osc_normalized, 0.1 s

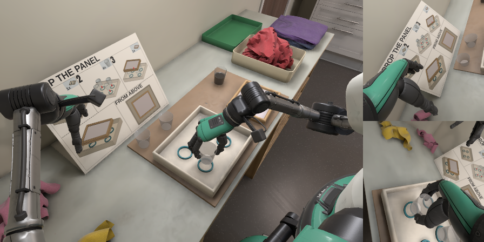R 410 24 90, -1 0 -100, 55 83 0, 42, tips 15 18 124, 24 75 126, 7 75 125, -10 41 62, -21 40 56. L 607 297 214, 1 -1 -100, -88 48 -1, 96, tips 15 12 123, 21 -106 124, 4 -106 125, -13 -107 122, -28 -104 102. Camera 149 355 666, 52 -45 -73, -64 -77 2

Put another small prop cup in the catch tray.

[0.000, 0.001, -0.002, 0.000, 0.000, 0.000, 0.16, 0.000, -0.007, 0.001, 0.000, 0.000, 0.000, 0.000, 0.000, 0.000, 0.000, 0.000, 0.000, 0.000, 0.000, 0.000, 0.000, 0.000, 0.000, 0.000, 0.000, 0.000, -1.00, 0.000, 0.000, 0.000, 0.000, 0.000, 0.000, 0.000, 0.000, 0.000, 0.000, 0.000, 0.000, 0.000, 0.000, 0.000]
